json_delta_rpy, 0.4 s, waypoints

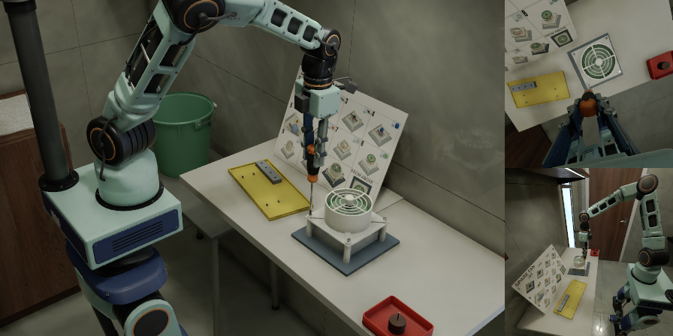R 435 -158 257, 0 -1 -100, -13 -99 1, 31. Base. Camera -381 -992 955, 51 67 -54, 80 -61 0

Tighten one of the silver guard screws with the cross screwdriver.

{"arm": {"position": {"x": -0.9, "y": 0.1, "z": -4.7}, "rotation": {"roll": 0.0, "pitch": 0.0, "yaw": -1.0}, "grip": 0.00}, "base": {"forward": -0.2, "left": 0.1, "turn_left": 0.0}}
